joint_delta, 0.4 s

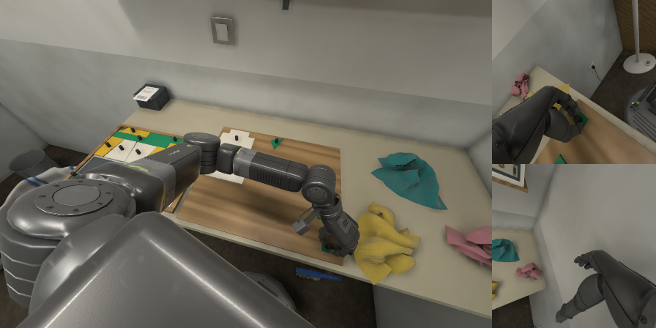R joints 159 58 -103 75 -95 115 -145, 349 -466 622, 0 0 -100, 87 -50 0, 96, tips 15 -12 123, 21 106 124, 4 106 125, -13 107 122, -28 104 102. L joints 55 21 -81 105 70 -59 -20, 309 -75 35, 0 0 -100, 13 99 0, 18, tips 15 -30 124, 24 -62 126, 7 -64 125, -10 -40 66, -21 -39 60. Torso joints 366. Base. Head 33 52. Camera 56 38 601, 51 34 -79, 55 -84 0

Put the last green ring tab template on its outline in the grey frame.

L494500496493495507494486t500494500i500511499m500508500r500500500l500500500 B500500500
